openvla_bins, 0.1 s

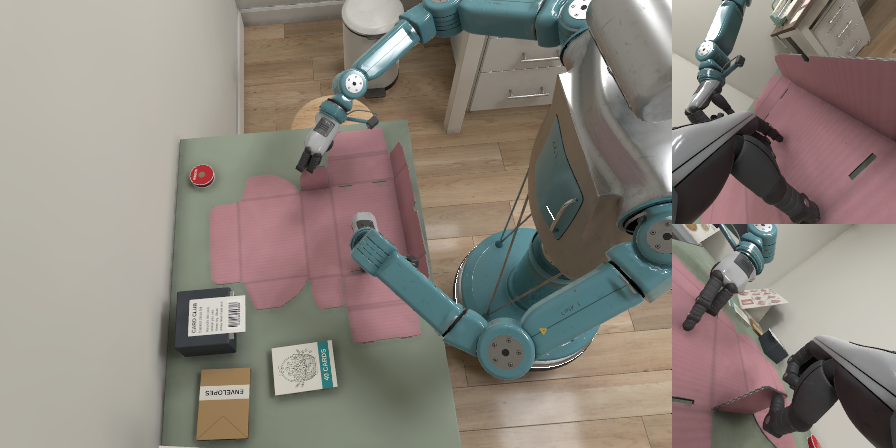R -67 -112 1261, -37 73 58, -37 45 -81, 4, tips 16 19 106, 20 33 77, 6 44 74. L 55 45 1239, -11 44 89, 8 90 -43, 69, tips 17 12 122, 16 -100 125, 6 -44 75. Base. Camera 1143, -4 -45 -89

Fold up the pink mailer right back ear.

129 137 127 134 130 127 10 128 128 128 128 128 128 128 128 128 128 128 128 128 128 128 143 128 128 128 128 128 128 128 128 128 128 128 128
